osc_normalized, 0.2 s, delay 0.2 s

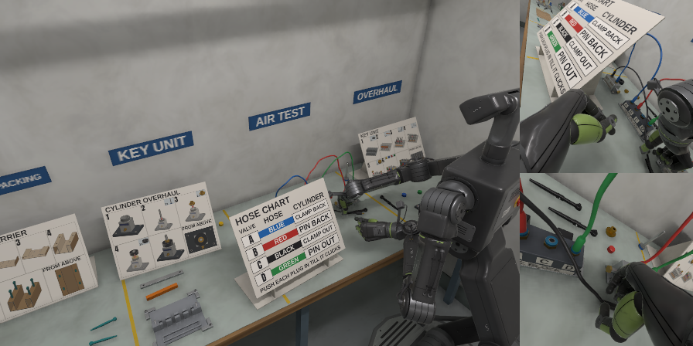R 528 42 30, -2 -3 -100, 82 -58 0, 7, tips 18 31 106, 18 63 107, 7 43 75, -10 40 66, -21 39 59. L 365 141 122, 85 -32 -42, -35 -94 1, 0, tips 30 -57 118, 19 -40 121, 7 -45 62, -10 -43 56, -22 -42 51. Base. Camera -277 1101 1055, 69 -50 -52, -61 -79 -5

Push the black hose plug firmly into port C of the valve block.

[-0.002, 0.002, -0.022, 0.000, 0.000, 0.000, 0.86, 0.000, 0.000, 0.000, 0.000, 0.000, 0.000, 0.000, 0.000, 0.000, 0.000, 0.000, 0.000, 0.000, 0.000, 0.000, 0.000, 0.000, 0.000, 0.000, 0.000, 0.000, 1.00, 0.000, 0.000, 0.000, 0.000, 0.000, 0.000, 0.000, 0.000, 0.000, 0.000, 0.000, 0.000, 0.000, 0.000, 0.000, 0.000, 0.000, 0.000]
